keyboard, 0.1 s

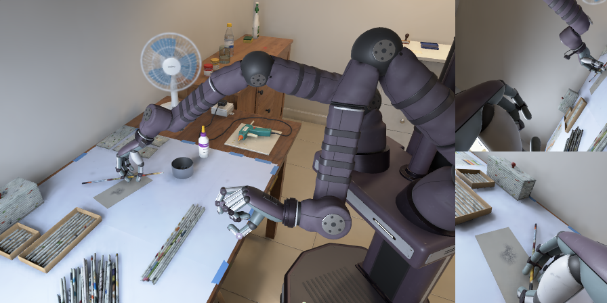R -326 714 894, 4 98 -18, -99 6 13, 19, tips 15 25 140, 21 59 141, 5 59 140, -13 59 136, -27 62 121. L -7 558 539, -81 57 -9, 55 71 -44, 16, tips 15 -19 122, 16 -64 122, 7 -35 79, -9 -32 70, -22 -32 62. Camera 739, 1 56 83, 100 -1 0

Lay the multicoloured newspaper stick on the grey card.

R> d1 q4 x1
